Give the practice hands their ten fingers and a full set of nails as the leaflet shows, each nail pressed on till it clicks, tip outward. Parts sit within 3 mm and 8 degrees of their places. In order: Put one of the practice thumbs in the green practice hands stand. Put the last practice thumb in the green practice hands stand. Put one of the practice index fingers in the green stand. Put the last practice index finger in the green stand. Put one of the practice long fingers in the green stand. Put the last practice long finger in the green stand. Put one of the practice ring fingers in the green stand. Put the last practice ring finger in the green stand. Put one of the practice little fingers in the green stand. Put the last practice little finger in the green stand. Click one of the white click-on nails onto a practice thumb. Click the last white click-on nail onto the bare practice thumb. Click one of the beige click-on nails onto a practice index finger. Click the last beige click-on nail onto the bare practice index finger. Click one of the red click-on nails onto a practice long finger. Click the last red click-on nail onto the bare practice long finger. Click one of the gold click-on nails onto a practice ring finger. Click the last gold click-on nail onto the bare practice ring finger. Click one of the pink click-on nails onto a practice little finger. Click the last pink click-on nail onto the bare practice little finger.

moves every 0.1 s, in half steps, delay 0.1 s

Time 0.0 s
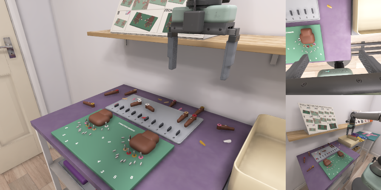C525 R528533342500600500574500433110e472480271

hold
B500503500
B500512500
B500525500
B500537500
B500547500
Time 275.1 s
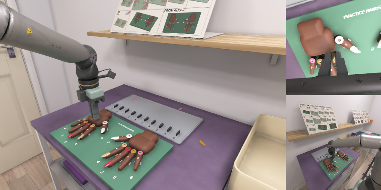C525 R443592391501600501563500422010e413499315

R404504473
R429510479
R457524488
R480530494
R493520499
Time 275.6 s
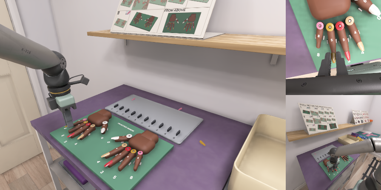C525 R430596387502600501563500422010e411498307

hold
hold
R500506500
R500510500
R500510500
R502508499
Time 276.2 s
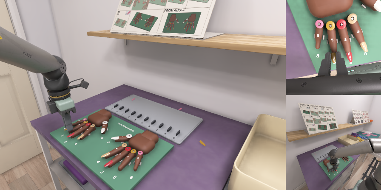C525 R429598387501600501563500422010e411498308

R502506499
R501506502
hold
R500502500
hold
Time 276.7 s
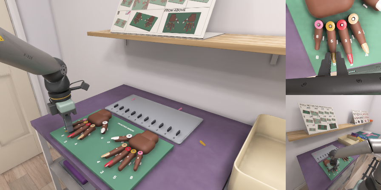C525 R430599387501600501563500422010e411498308

hold
hold
R500502500498498501506
hold
R500500500500500500500
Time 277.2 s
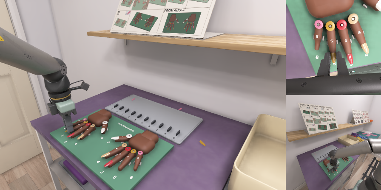C525 R430600387501600501564500423016e411498309

hold
hold
hold
R500486500
R500462500
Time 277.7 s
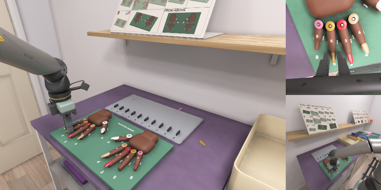C525 R429597387501600501563500423016e411498308

R531456497500492500500
R585470488500476500500
R622488482498466501500
R630496481498464501500
R630500481500464500500
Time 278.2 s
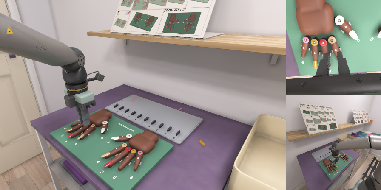C525 R453592384500600500579500439016e413499310

R630500481500462500500
R630502481499462498500
R628502482499464498500
R627500480500464500500e540520563
R627500480500462500500
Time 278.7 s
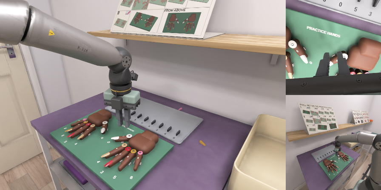C525 R492592378500600500596501474016e422502325

R628500482499462498500
R630502481499464498500
R628504482500464500500
R628508482502464499500
R625516481502464499500
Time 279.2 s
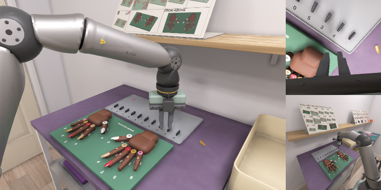C525 R524592373499600500600501505016e444513339

R623522482499464498500
R605526485499470498500
R575524490502478499500
R543516494502486499500
R517508499
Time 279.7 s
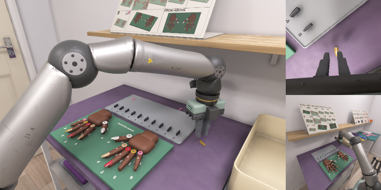C525 R549598370499600500595501530016e464527341

hold
hold
hold
R498516501
R499534503
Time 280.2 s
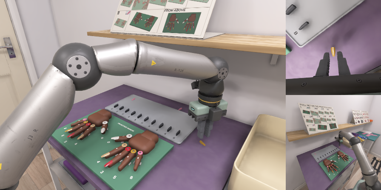C525 R549599370500600500595500530016e464527341

R499534503
R500524500e498504510
R500514500
R500508500
hold
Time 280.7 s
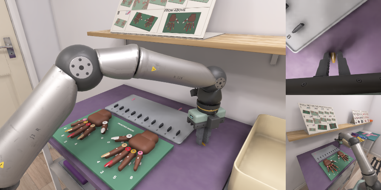C525 R549606370500600500596500530016e465529343

R500502500500500500491
hold
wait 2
R500498500
R500476500
R493452499500502500500
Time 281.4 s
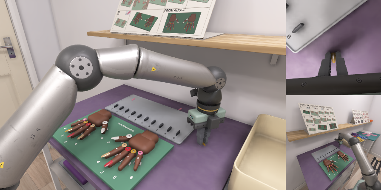C525 R549602370500600500596500529010e464528343

R462444484500514500500
R429448469500526500500
R404460458500536500500
R394478456500540500500
R389490454500540500500
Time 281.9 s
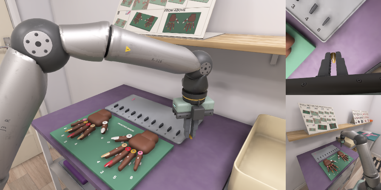C525 R529592362500600501600499504010e445512334

R388496452500542500500
R386500451500542500500
R386500451500542500500
R388500452501542502500
R391500453501540502500
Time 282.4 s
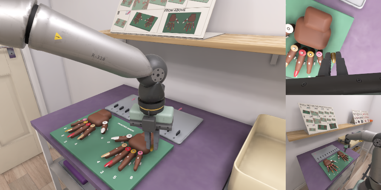C525 R495592347501600502592499461010e421499312

R407504459501534502500
R427510469501526502500
R457522482498518501500
R478530490498508501500
R492522497
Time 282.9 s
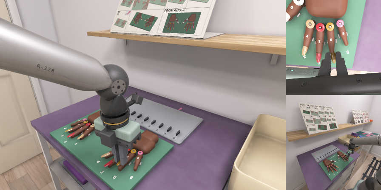C525 R481597340501600502584500446010e412498296

hold
hold
R503504501
R503510501498500501500
R500510500
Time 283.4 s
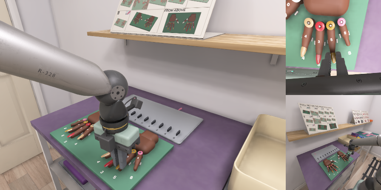C525 R481598341501600501584500446010e412498298

R500508500
R500506500
R500504500
R500502500
hold
hold
